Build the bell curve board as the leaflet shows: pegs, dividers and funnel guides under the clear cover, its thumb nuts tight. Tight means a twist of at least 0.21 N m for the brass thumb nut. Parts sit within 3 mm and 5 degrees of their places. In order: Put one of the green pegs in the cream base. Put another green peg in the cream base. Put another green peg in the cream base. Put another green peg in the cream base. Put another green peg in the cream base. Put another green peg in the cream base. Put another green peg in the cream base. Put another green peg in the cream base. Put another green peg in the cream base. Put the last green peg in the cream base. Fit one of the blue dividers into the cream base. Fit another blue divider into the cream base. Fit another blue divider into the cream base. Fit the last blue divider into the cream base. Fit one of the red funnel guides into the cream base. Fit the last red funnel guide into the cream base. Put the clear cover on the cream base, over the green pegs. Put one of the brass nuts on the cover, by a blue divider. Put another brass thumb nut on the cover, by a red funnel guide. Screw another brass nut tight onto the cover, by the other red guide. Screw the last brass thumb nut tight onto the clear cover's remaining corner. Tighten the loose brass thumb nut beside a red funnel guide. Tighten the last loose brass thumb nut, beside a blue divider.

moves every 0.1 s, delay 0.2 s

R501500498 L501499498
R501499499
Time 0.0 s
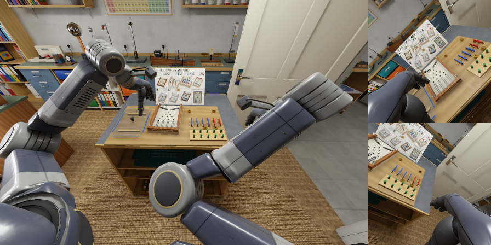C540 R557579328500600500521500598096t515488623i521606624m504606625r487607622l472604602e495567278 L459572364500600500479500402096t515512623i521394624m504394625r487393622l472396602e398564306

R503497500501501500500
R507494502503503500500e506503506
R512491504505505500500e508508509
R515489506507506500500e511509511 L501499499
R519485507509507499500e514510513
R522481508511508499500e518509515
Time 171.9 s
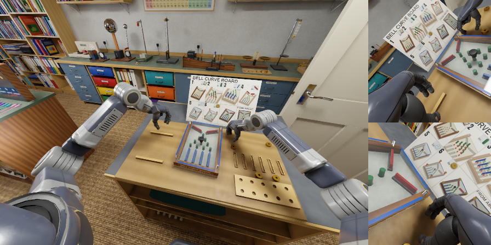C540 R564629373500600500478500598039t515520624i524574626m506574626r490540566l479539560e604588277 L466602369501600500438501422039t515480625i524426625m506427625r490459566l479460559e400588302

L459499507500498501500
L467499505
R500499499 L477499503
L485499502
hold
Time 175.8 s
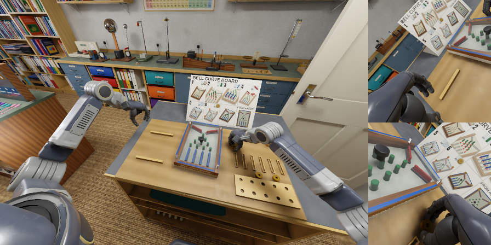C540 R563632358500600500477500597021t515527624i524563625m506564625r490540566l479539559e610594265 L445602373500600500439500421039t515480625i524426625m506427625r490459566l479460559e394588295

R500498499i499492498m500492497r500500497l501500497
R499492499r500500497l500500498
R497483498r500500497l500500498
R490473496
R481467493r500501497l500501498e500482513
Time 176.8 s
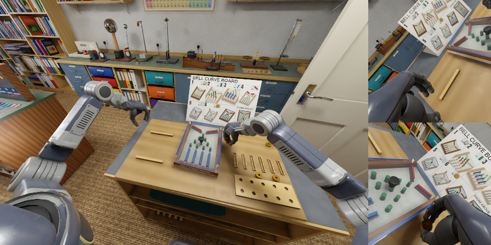C540 R549614353500600500477500597019t515529624i524563625m506563625r490541558l479540552e607585275 L445602373500600500439500421039t515480625i524426625m506427625r490459566l479460559e394588295

R452488484500499500500t502515495r500502499l500501499e479490525
R451491484e474492526
R451494484e470493526
R450497484e467494525
R451499484500499500500e465495523
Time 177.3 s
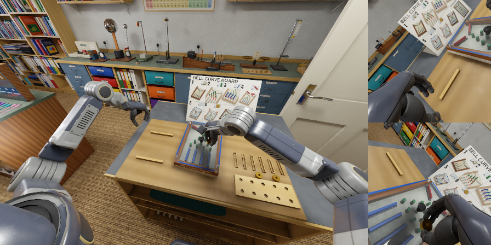C540 R522608345500600500477500597019t516529624i524563625m506563625r490543556l478542551e595580288 L445602373500600500439500421039t515480625i524426625m506427625r490459566l479460559e394588295

R452502484e465496520
R455506485e464498517
R463510487e470501512
R472513490
R484513493
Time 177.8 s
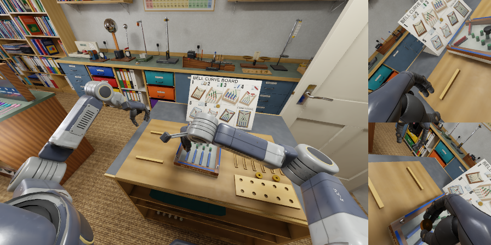C540 R496610337501600500476500597019t516529624i524563625m506563625r490543556l478542551e577578299 L445602373500600500439500421039t515480625i524426625m506427625r490459566l479460559e394588295

R494512496
R499507498
hold
hold
hold
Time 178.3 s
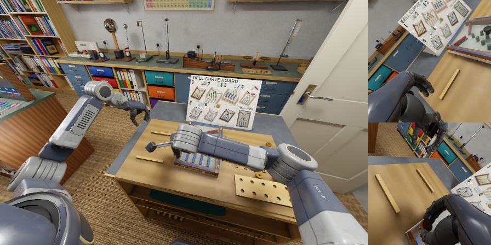C540 R490615335500600500476500597019t516529624i524563625m506563625r490543556l478542551e573581299 L445602373500600500439500421039t515480625i524426625m506427625r490459566l479460559e394588295

R501500498500500502500
R502500498500500503500
R503501499
R502503500501500501500
R501504500
R501502499
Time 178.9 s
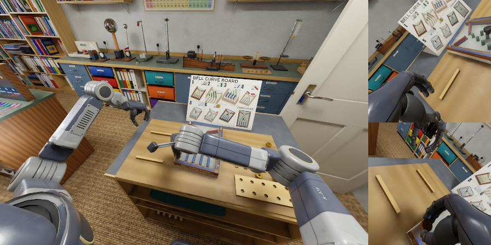C540 R490616335498600500476499597019t516529624i524563625m506563625r490543556l478542551e575582298 L445602373500600500439500421039t515480625i524426625m506427625r490459566l479460559e394588295

R501501498
R500502498
R500502499
R501502499
R501503498
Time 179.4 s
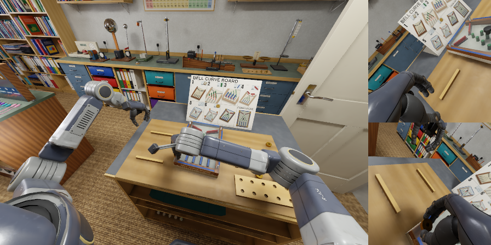C540 R490618335497600501476499597019t516529624i524563625m506563625r490543556l478542551e575583298 L445602373500600500439500421039t515480625i524426625m506427625r490459566l479460559e394588295

R501503498
R500502499
R500500499
hold
hold
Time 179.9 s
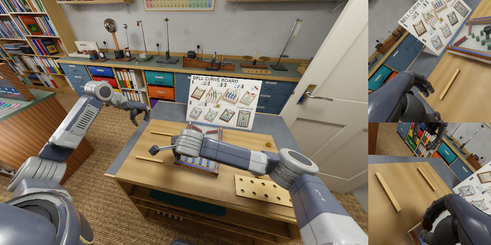C540 R490619335497600501476499597019t516529624i524563625m506563625r490543556l478542551e575584298 L445602373500600500439500421039t515480625i524426625m506427625r490459566l479460559e394588295

Rt501508499i499496499m500496499
Rt500501500i500501500m500499500
Rt500499500i500502500m500501500
Rt500498500i500503500m500503500
Rt500497500i500504500m500504500
Rt500492500i500509500m500509500r500499502l500499501
R501499499t500493500r500496504l501497503
Rt500496500r500499505l500499504
Ri499502500r500499503l500499503
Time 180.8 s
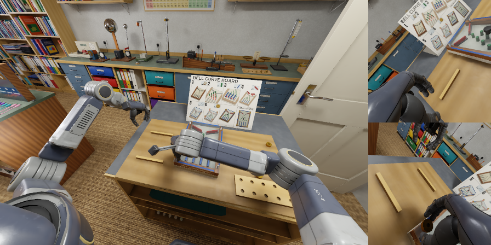C540 R490619335497600501476499597037t515521624i524572626m506573626r490542558l478541552e575584298 L445602373500600500439500421039t515480625i524426625m506427625r490459566l479460559e394588295

Rr500501504l501499505
R501495499
R501488498r500501503l501500504
R507482497500498500500r500500502l500500502
R517481496500495500500e519491496
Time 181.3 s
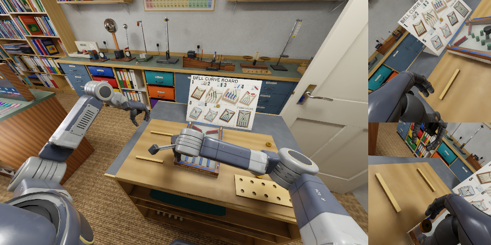C540 R490617335497600501476499597039t515520624i523574626m506574626r490541564l479539558e575583298 L445602373500600500439500421039t515480625i524426625m506427625r490459566l479460559e394588295

R530483494500491500500r500499501e532493489
R543487491500488500500r500499501e543500479
R551492489500485500500e549506469
R553497489500484500500e549508462
R553500489500484499500e545509458
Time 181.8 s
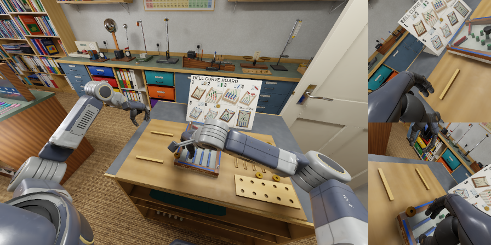C540 R508609332498600501458499591039t515520624i523574626m506574626r490540566l479539559e594582289 L445602373500600500439500421039t515480625i524426625m506427625r490459566l479460559e394588295

R553502489499484499500e539510455
R552503489499484499500e533510454
R552505489500484500500
R553507489500484500500
R553508489500484499500
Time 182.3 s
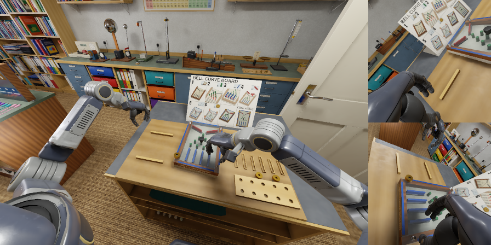C540 R536611327498600500433499575039t515520624i523574626m506574626r490540566l479539559e614588264 L445602374500600500439500421039t515480625i524426625m506427625r490459566l479460559e394588295

R552509490500484499500
R551511490500484499500e507506470
R550514490500484499500e505503476
R548517489500485499500e503504480
R542519491500487499500e501505486
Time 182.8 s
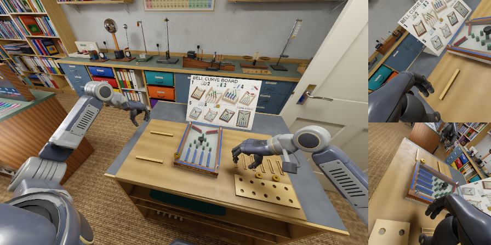C540 R564617322499600500415499552039t515520624i523574626m506574626r490540566l479539559e619593245 L445602374500600500439500421039t515480625i524426625m506427625r490459566l479460559e394588295

R533520493500490499500e499505491
R521519495500493499500e498505495
R509517497e498505497
R502511499
R500504499
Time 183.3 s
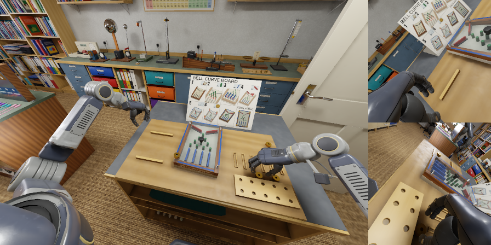C540 R579627319499600500407499537039t515520624i523574626m506574626r490540566l479539559e618596239 L445602374500600500439500421039t515480625i524426625m506427625r490459566l479460559e394588295

hold
hold
R501504499t500504500i500495500m500495500
R502508499i500494500m500494500
R502509499t500504500i500494500m500494500
R501507500t500504500i500494500m500494500
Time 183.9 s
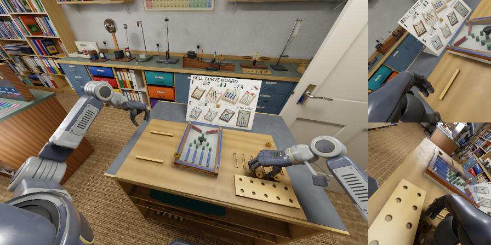C540 R580629319500600500407500538035t515522624i523572626m506572626r490540566l479539559e617597239 L445602374500600500439500421039t515480625i524426625m506427625r490459566l479460559e394588295

Ri500494500m500494500
R499501499t500504500i500494500m500494500
Rt500504500i500494499m500494499
Rt500501500i500498499m500498499
Rt501507498i499496498m500497498r500500499l500500499
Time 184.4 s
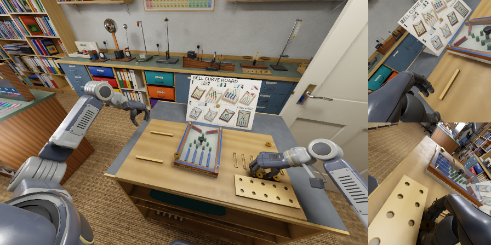C540 R580632319500600500407500538022t515526624i524563626m506563626r490540566l479539559e617598238 L445602374500600500439500421039t515480625i524426625m506427625r490459566l479460559e394588295

Rt501514496i499494498m500495497r500500497l501500497
Rt502517495i499493498m500493497
Ri499492498r500500497l501501497
Rt501515496r500500497l501501497
R500498499
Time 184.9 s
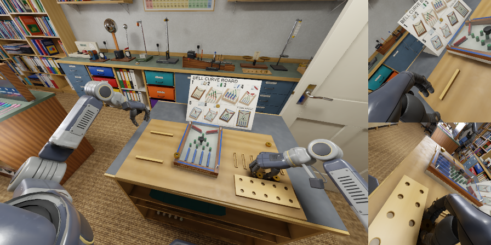C540 R580632319500600500407500538020t515528624i524563625m507562625r490540563l479539557e617598238 L445602374500600500439500421039t515480625i524426625m506427625r490459566l479460559e394588295

R499492500r500500497l500500498
R496484503500501500500
R488478512500505500500r500501497l500500498
R479475521500508500500
R472475528500510500500e500485531
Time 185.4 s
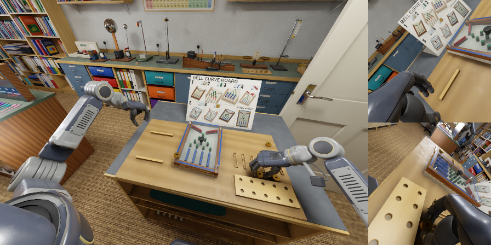C540 R579628320500600500408500539020t515528624i524562625m507562625r490540559l479540553e618596241 L445602374500600500439500421039t515480625i524426625m506427625r490459566l479460559e394588295

R467478533500512500500t502515496r499501499l500501499e498482535
R466481535501513500500
R465483536501513500500
R465485536500514500500r500501499l500501499
R464487536500514500500e484484539
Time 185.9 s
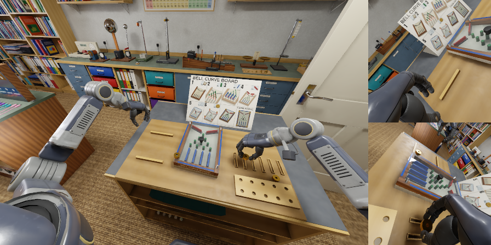C540 R562616337500600500418500558020t515528624i524563625m507562625r490542557l478541552e615588260 L445602374500600500439500421039t515480625i524426625m506427625r490459566l479460559e394588295

R464489537501514500500e481482539
R464490537501514500500e477482538
R464491537501514500500
R464492537501514500500
R464494537501514499500
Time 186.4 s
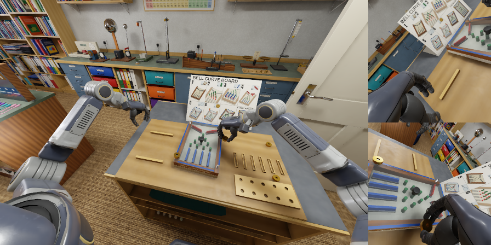C540 R543610358500600499436501577020t515528624i524563625m507562625r490542556l478541551e604578281 L445602373500600500439500421039t515480625i524426625m506427625r490459566l479460559e394588295

R464495538501514499500
R464497538501515500500e457484529
R465499537501515500500e453484526
R466502536501514500500e447486524
R468505535501513500500
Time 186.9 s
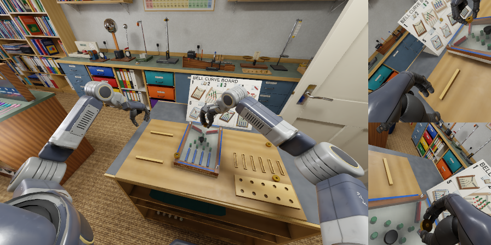C540 R522607379500600499459501591020t515528624i524563625m507562625r490542556l478541551e581570298 L445602373500600500439500421039t515480625i524426625m506427625r490459566l479460559e394588295

R474510529501511499500
R481514521501508499500
R491516512501505499500
R499514504
R503509500501501500500
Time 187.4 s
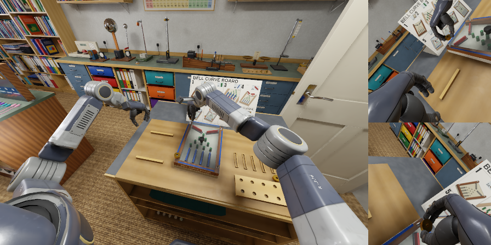C540 R507612394500600499477501597020t515528624i524563625m507562625r490542556l478541551e557567304 L445602373500600500439500421039t515480625i524426625m506427625r490459566l479460559e395588295

R502503498
hold
hold
hold
R501499498500500502500
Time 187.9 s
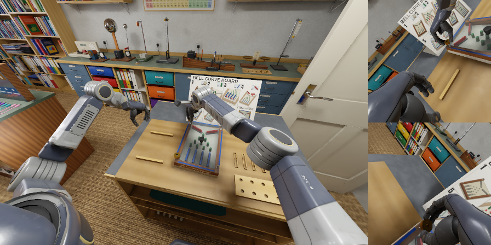C540 R507615395500600500478500598020t515528624i524563625m507562625r490542556l478541551e557569304 L445602373500600500439500421039t515480625i524426625m506427625r490459566l479460559e394588295

R502499498499500503500
R502501499
R502503500
R501504499
hold
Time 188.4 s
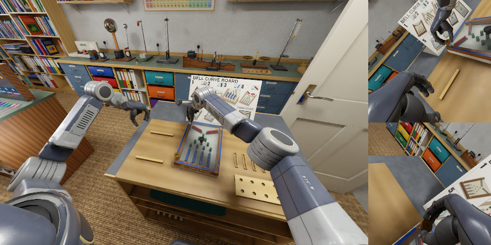C540 R507616395497600499478501598020t515528624i524563625m507562625r490542556l478541551e557569304 L445602373500600500439500421039t515480625i524426625m506427625r490459566l479460559e394588295

R501501498
R501502498
R501503498
R501502498
R501502498
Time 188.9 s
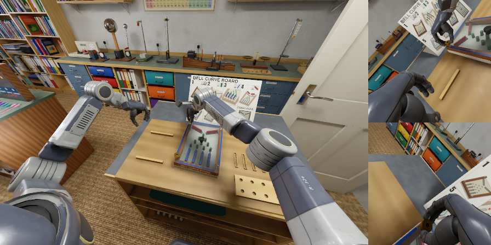C540 R507618396498600499478501598020t515528624i524563625m507562625r490542556l478541551e557570304 L445602373500600500439500421039t515480625i524426625m506427625r490459566l479460559e394588295

R501502498
R501501498
hold
hold
Rt503515496i498491497m499494498
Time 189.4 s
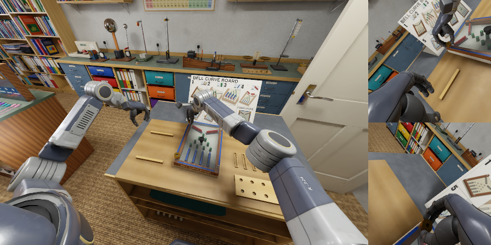C540 R507619396498600499478501598020t515528624i524563625m507562625r490542556l478541551e557571304 L445602373500600500439500421039t515480625i524426625m506427625r490459566l479460559e394588295

hold
hold
hold
R501498497
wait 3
R500498498t501508498i499495499m500497499
Rt500499500i500499500m500499500
Rt500498500i500502500m500502500
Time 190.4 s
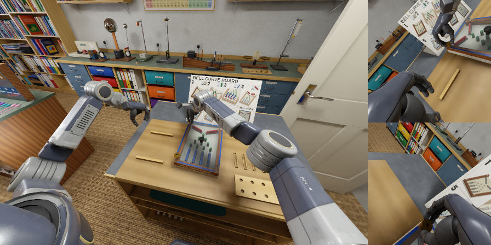C540 R507619395498600499478501598020t516528624i523563625m506562625r490542556l478541551e557571304 L445602373500600500439500421039t515480625i524426625m506427625r490459566l479460559e394588294

R501498498t500497500i500503500m500503500
Rt500497500i500504500m500504500
Rt500493500i500509500m500510500r500499502l500499501
Rt500496500r500497503l501498505
Rt500497500r500498506l501498505
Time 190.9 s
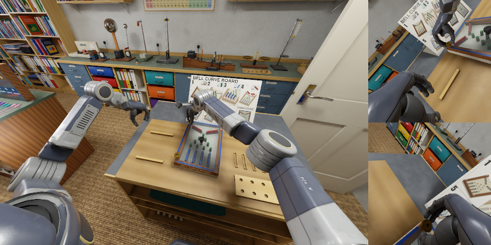C540 R507619395498600499478501598031t515523624i524569626m506568626r490542556l478541551e557571304 L445602373500600500439500421039t515480625i524426625m506427625r490459566l479460559e394588295

Rm500501500r500499504l501498504
Rr500500503l500500504
R501495498r500500502
R501488498r500500502l500500503
R506481496500499501500r500500502
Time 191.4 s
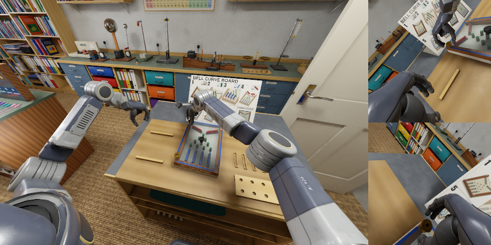C540 R507618395498600499478501598039t515520624i524574626m506574626r490540563l478539558e557570304 L445602373500600500439500421039t515480625i524426625m506427625r490459566l479460559e394588295

R516479493r500500502
R529480490500498500500r500500502
R540484486500497499500e539497493
R547489483500496500500e545500489
R550493483500496500500e544503485
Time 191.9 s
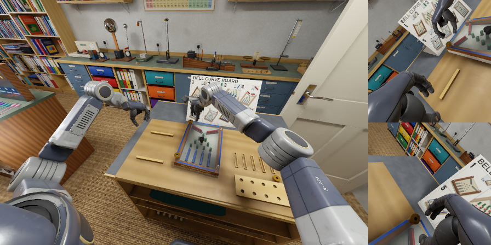C540 R518609392498600499475500597039t515520624i524574626m506574626r490540566l478539560e570568302 L445602373500600500439500421039t515480625i524426625m506427625r490459566l479460559e394588295

R550496483500497500500
R550498483500497500500
R550501482499496500500
R550502483499496500500e530507479
R550503483500496499500e528507478
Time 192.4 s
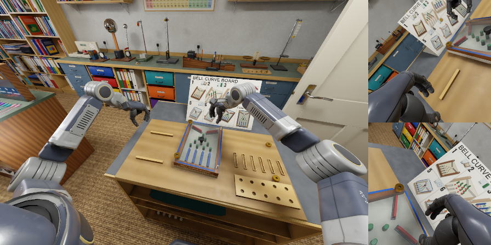C540 R545607383498600499469500595039t515520624i524574626m506574626r490540566l478539560e593572292 L445602373500600500439500421039t515480625i524426625m506427625r490459566l479460559e394588295

R550504483500496499500e525507478
R550505483500496500500e522508478
R550506483500497500500e519510478
R549508483500497500500e517508479
R549509483500496500500
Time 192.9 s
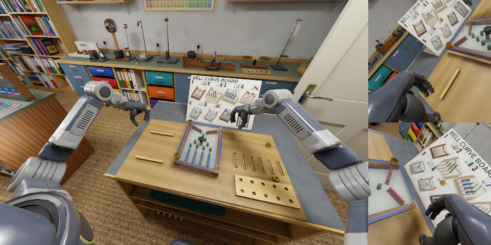C540 R572610375499600500462500593039t515520624i524574626m506574626r490540566l478539560e607577279 L445602373500600500439500421039t515480625i524426625m506427625r490459566l479460559e394588295

R549510484500496499500
R548512484500497499500
R546515484500497500500
R545518484500497500500
R539520486500497499500e504505491
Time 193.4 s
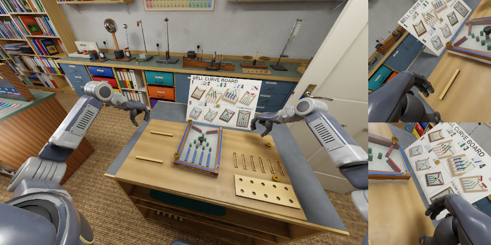C540 R599616367499600500456500590039t515520624i524574626m506574626r490540566l478539560e613582269 L445602373500600500439500421039t515480625i524426625m506427625r490459566l479460559e394588295

R529521490500498499500e502504495
R518519494
R508516496
R502511498
hold
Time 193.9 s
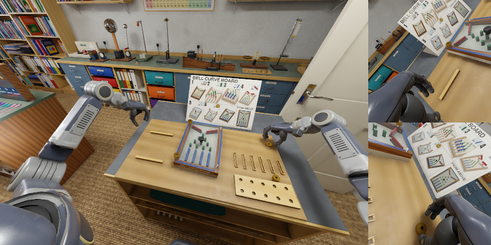C540 R612627362500600500453500589039t515520624i524574626m506574626r490540566l478539560e614585265 L444602373500600500439500421039t515480625i524426625m506427625r490459566l479460559e394588295

R499500499
hold
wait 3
R499499500
hold
hold
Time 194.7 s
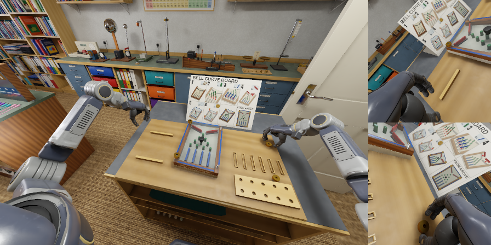C540 R612628362500600500454500589039t515520624i524574626m506574626r490540566l478539560e614586265 L444602373500600500439500421039t515480625i524426625m506427625r490459566l479460559e394588295

hold
R500503499t500504501i500494500m500494500 L507500498500502500500t500496499m500501499
R500507499 L515501497500505500500t501492499i499503500m500503499r500500498l500500499
R500509499t500505500i500494500m500494500 L526503496500508500500t500497499i499500500m500501500r500501500l500501500
R500508499t500506500i500494500m500494500 L536504495500511500500t500494499i500503500m500503500r500500499l500500499
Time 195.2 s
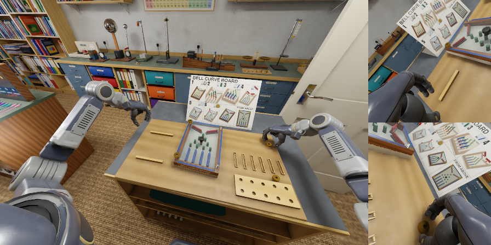C540 R612630363500600500454500589032t515522625i524569626m506569626r490540566l478539560e613587265 L448602373500600500436500423034t515477624i524427625m506428625r490459566l479460559e395588296

Rt500506500i500494500m500494500 L544505494500514500500t500504501i500500501m500500501r500500501l500500501
R500501499t500505500i500494500m500494500 L548507493500516501500t500504501l500500501e518498519
R500499499500499500500t500500499i500498499m500497499 L550508493499516501500e520497520
Rt500507498i500496498m500497498l500501499 L550508493500516500500m500499500e523498520
Rt501514496i499494498m500495497r500500497l501501498 L550510493500516500500
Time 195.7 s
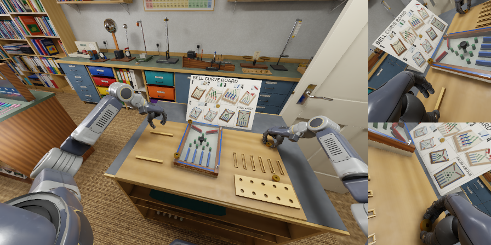C540 R612632363500600500453500588022t515526625i524563626m506563626r490540566l478539560e613588265 L471606370499600499419498442034t515478624i523428626m506429625r490460566l479461559e404588305

Rt502519495i499492498m500494497l501501497 L549511493500515500500
Rr500500497 L547512493500515500500i500500499
Rm500493497r500500497l500500498 L544514493500514500500
Rt501515496i498491497r500500497l500500498 L536516494500512500500e525501512
R499498499r500500497l500500498 L526516496500509500500e518501508
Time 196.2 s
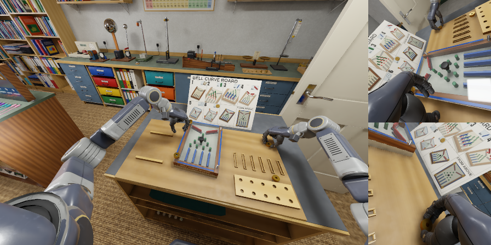C540 R612632362500600500453500588019t515529624i524563626m506563625r490540562l479540556e612588265 L497612367498600499405498467035t515478625i523428625m506428625r490460566l479461560e419589315

R496491499 L514514498
R491483501500499500500r500501497l500501498 L505512498500502499500
R480478505500498500500 L500507498
R467476510500496500500e496488513
R457476513500494500500t502516496r500501498l500501498e493486518
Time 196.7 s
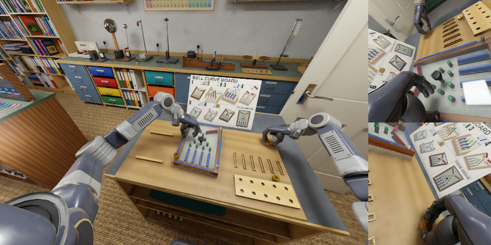C540 R608626364500600500452500587019t515528624i524563625m506562625r490540558l478541553e612586266 L505619366498600499403498476035t515478625i523428625m506428625r490460566l479461560e423590316

R452478515500493500500e489488521
R450480516500493500500e485490525
R449483515500493500500r499502499e483491525
R449484515500493500500e481489525
R448487516500493500500e477490526
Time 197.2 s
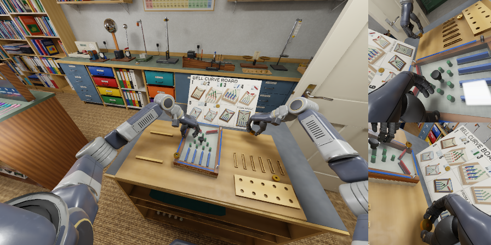C540 R583616372500600500441500581019t515528624i524563625m506562625r490542556l478542551e607579277 L505620366498600499403498476035t515478625i523428625m506428625r490460566l479461560e424591316

R448490516501493500500e475491526
R450493515501494501500e473493526
R457498513500494501500e473494522
R465504510500495500500 L500499499
R479508506
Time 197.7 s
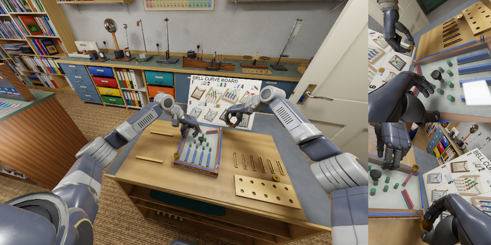C540 R557611381500600499431500573019t515528624i524563625m506562625r490543556l478542551e594575290 L505620366498600499403498476035t515478625i523428625m506428625r490460566l479461560e424591316

R491510502501499500500
R497507499
Rt503516495
hold
hold
